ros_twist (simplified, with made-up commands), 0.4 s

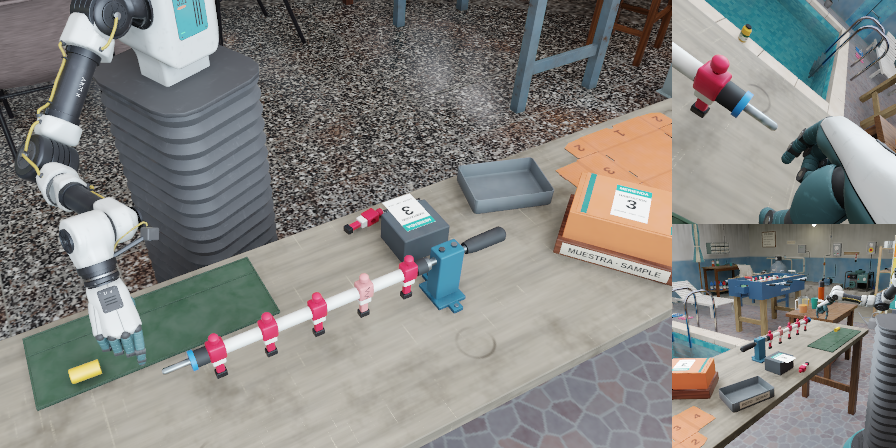R 484 -552 129, 0 0 -100, 92 -38 0, 33, tips 15 14 125, 15 80 125, 6 43 74, -10 40 66, -22 40 59. Base. Camera 1233 -856 1060, -49 56 -67, 77 64 -2

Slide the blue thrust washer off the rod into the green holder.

twist: {linear: {x: 0.169, y: 0.095, z: 0.069}, angular: {x: 0.00, y: 0.00, z: 0.00}}
gripper: {position: 0.033}
thumb: {thumb_x: 0.000, thumb_y: 0.000, thumb_z: 0.000}
index: {index_x: 0.000, index_y: 0.000, index_z: 0.000}
middle: {middle_x: 0.000, middle_y: 0.000, middle_z: 0.000}
ring: {ring_x: 0.000, ring_y: 0.000, ring_z: 0.000}
little: {little_x: -0.001, little_y: -0.003, little_z: 0.002}
cmd_vel: {linear: {x: 0.000, y: 0.000}, angular: {z: 0.000}}
